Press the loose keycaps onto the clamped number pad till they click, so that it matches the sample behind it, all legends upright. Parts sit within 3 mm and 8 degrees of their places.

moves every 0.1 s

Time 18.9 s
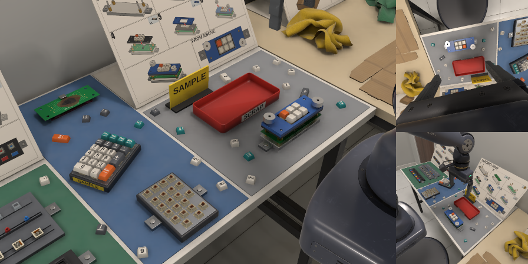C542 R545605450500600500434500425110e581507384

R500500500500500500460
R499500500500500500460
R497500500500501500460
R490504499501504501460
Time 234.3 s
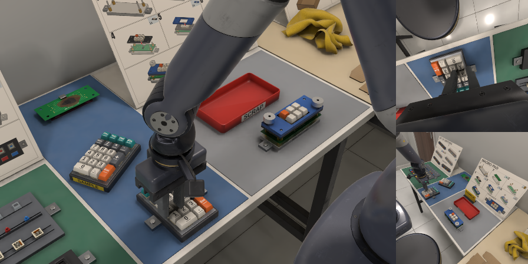C542 R488660379495600503425498434024e524525366

R501499501
R500499496498500499500
R497500487495500498500
R496503486495500498500
R499507493
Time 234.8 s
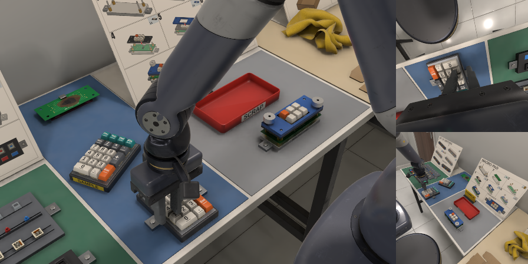C542 R487660375497600498425497434024e523526366

R501509499
R501509500
R501510500
hold
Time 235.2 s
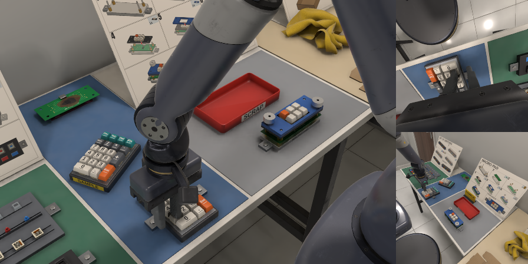C542 R487662375497600498425497434024e521527366

hold
R501503500499500500540
R501496500499500500540
R503494501499500501540
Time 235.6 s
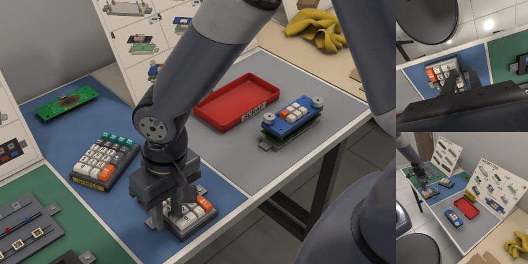C542 R486661375498600498425497434035e522527365

R505492502500500501540
R510486503502500501540
R517478504504500502540
R523469506505500503540
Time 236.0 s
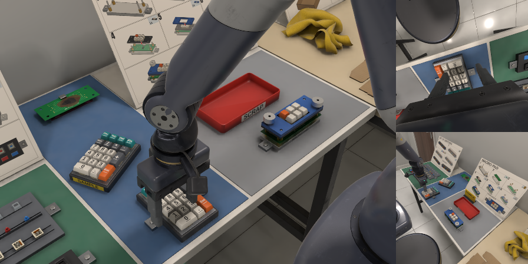C542 R491655376496600501425498434071e529521364

R525465507505500503539
R523465507504500502500
R519468506504500501500
R514477504503500501500
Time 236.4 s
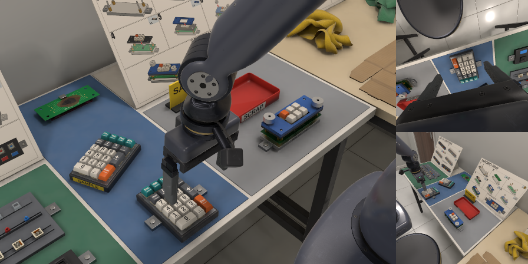C542 R500641379492599508425499434107e548512359

R509486503
R504493502
hold
hold
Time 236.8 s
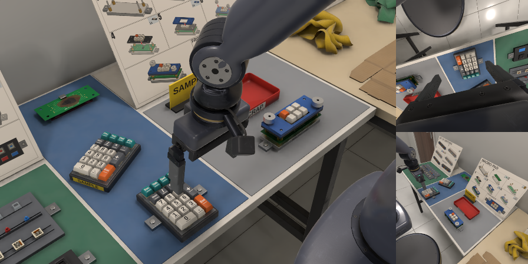C542 R503637379492599509425500434110e553510358

R501500500
hold
hold
hold
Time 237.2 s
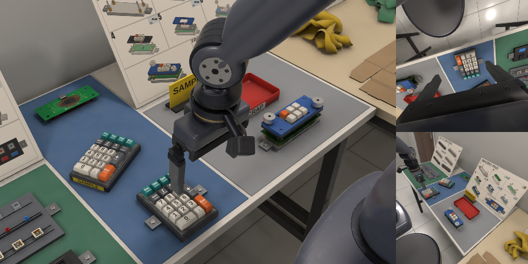C542 R503637379492599509425500434110e553510358

hold
hold
hold
hold
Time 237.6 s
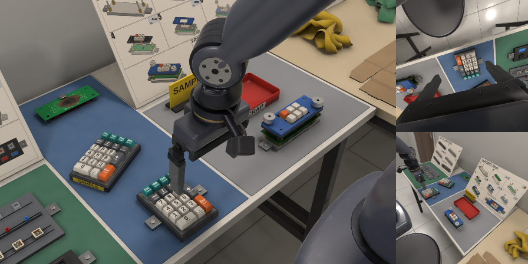C542 R503637379492599509425500434110e553510358

done
